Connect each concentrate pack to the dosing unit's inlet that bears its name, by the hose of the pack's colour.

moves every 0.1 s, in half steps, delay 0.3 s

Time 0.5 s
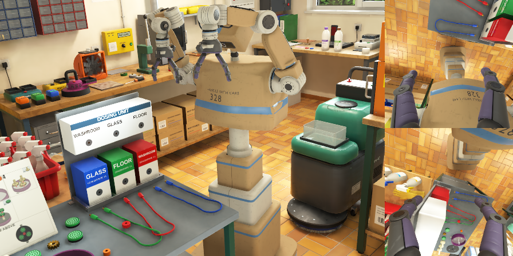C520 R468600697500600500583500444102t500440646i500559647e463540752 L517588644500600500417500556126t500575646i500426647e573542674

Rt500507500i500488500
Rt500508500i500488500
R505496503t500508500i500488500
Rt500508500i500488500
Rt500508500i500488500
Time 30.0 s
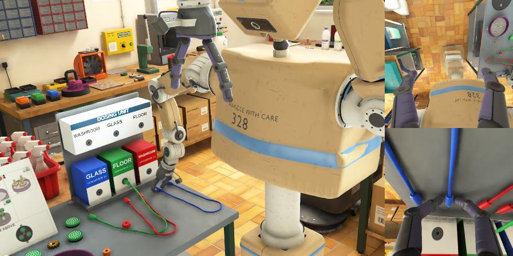C520 R453706641464587534431500428020t500481646i500518647e471588614 L500544437500600500436500577126t500575646i500426647e567496444

Rt500505500i500495500
R502504496t500506500i500499500
R503494495t500508497i500489496
R502480490t500522488i500469482
R490458484500502500500t500531480i500455467
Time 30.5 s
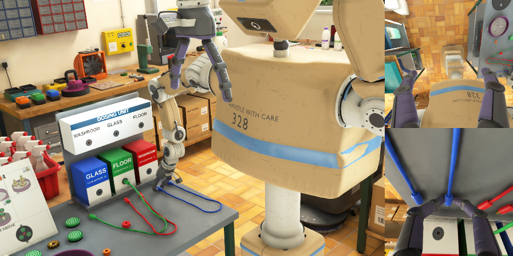C520 R453705642465587534431501428013t500484647i500514647e471587614 L500544437500600500436500577126t500575646i500426647e567497444

R475444473500504500500t500525486i500462475
R451446458t500518491i500469483
R432456447498504499500t500519489i500467480
R426468441498506499500t500519490i500467481
R422474440t500515493i500474486
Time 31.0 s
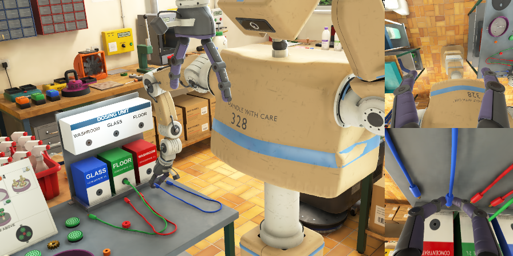C520 R449697637466587534430500429008t500488645i500513646e464577613 L500544437500600500436500577126t500575646i500426647e567496444

R418482438500504500500t500517492i500472485
R419490441500506500500t500515493i500474487
R419496443500506500500
R417502446500506500500
R421504452
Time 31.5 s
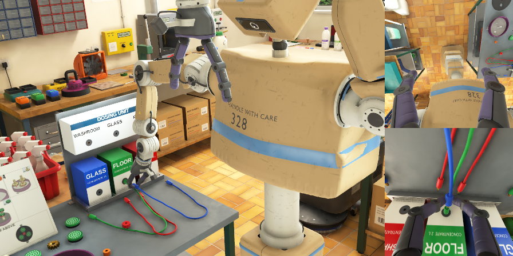C520 R427691621467588535427500432009t500487645i500513646e459574609 L500544437500600500436500577126t500575646i500426647e567496444

R432504466500502500500
R454502490500502500500
R474498508
R491496509
R500496504
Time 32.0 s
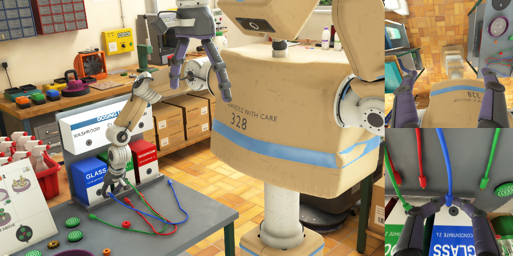C520 R405692609469588536424500435009t500487645i500513646e458587604 L500544437500600500436500577126t500575646i500426647e567496444

hold
hold
hold
R497496505498498499500
R492496512497496497500
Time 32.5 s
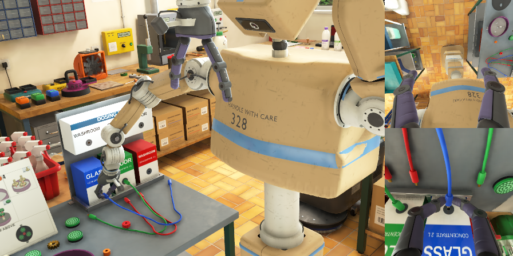C520 R403692610469588536424500435009t500487645i500513646e458588603 L500544437500600500436500577126t500575646i500426647e567496444

R489496515
R490496513498498499500
R492496512
R492496512
R492496512
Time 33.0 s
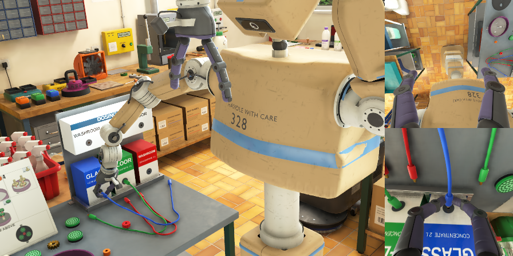C520 R400693613470589534425500433009t500487645i500513646e457588603 L500544437500600500436500577126t500575646i500426647e567496444

R491494514t500517492i500471484
R491492516t500520490i500467480
R491494516t500524487i500462476
Rt500527484i500459471
Rt500530481i500456466
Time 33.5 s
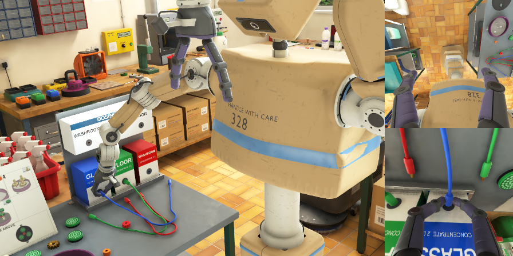C520 R398693615470590533426500433009t500487645i500513646e457589602 L500544437500600500436500577126t500575646i500426647e567496444

Rt500533478i500452461
Rt500532479
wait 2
R492494512
R490496517
R486494520
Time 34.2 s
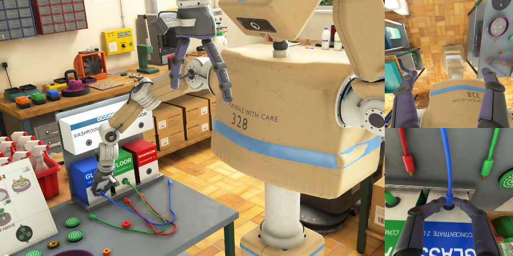C520 R398693616470590533426500433007t500488644i500512645e457589601 L500544437500600500436500577126t500575646i500426647e567496444

R486494520t500533479i500453463
R490494517
R491494516
R496494509
R500494504
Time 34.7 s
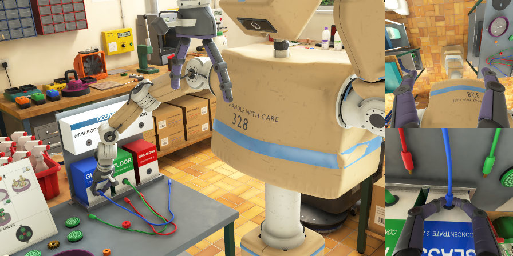C520 R397693617471590532426500433007t500488644i500513645e457591601 L501544437500600500436500577126t500575646i500426647e567496444

R501496503
hold
hold
hold
hold
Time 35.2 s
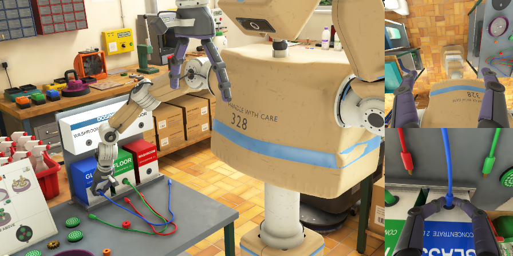C520 R397693617470589533426500433007t500488644i500513646e457590601 L500544437500600500436500577126t500575646i500426647e567496445

hold
R504496502
R505496498
hold
Rt500531480i500455466
Rt500526485i500461474
Rt500520489i500467481
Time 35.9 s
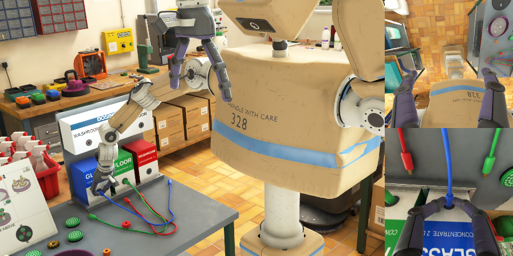C520 R397693617470589534426500433007t500488644i500513646e457590601 L500544437500600500436500577126t500575646i500426647e567496444

Rt500515494i500475488
Rt500515493
Rt500513494i500479490
Rt500505498i500492497
Rt500499500i500501500
Rt500497500i500503500
Rt500496500i500504500
Rt500491500i500508500
Rt500493501i500509500
